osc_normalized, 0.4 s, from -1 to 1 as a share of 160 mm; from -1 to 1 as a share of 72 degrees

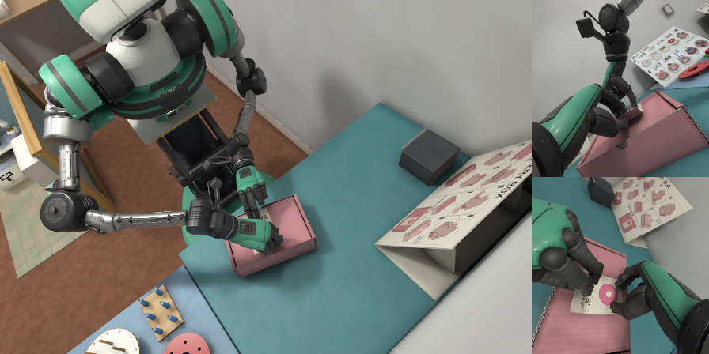R 560 -49 828, 1 3 -100, 63 77 3, 30, tips 15 24 124, 23 69 125, 6 69 125, -10 40 66, -21 39 60. L 486 -24 839, 67 -27 -69, -64 27 -72, 2, tips 15 -38 124, 23 -55 124, 6 -54 125, -10 -43 56, -22 -42 51. Camera 921 -145 1633, -53 23 -82, 60 78 -17

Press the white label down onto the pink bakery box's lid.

[0.000, 0.000, 0.000, 0.000, 0.000, 0.000, 0.37, 0.000, 0.000, 0.000, 0.000, 0.000, 0.000, 0.000, 0.000, 0.000, 0.000, 0.000, 0.000, 0.000, 0.000, 0.000, 0.000, 0.000, 0.000, 0.000, 0.000, 0.000, 0.46, -0.002, 0.065, 0.000, 0.000, -0.038, 0.005, 0.000, -0.035, 0.000, 0.002, 0.016, 0.036, 0.002, 0.010, 0.034]
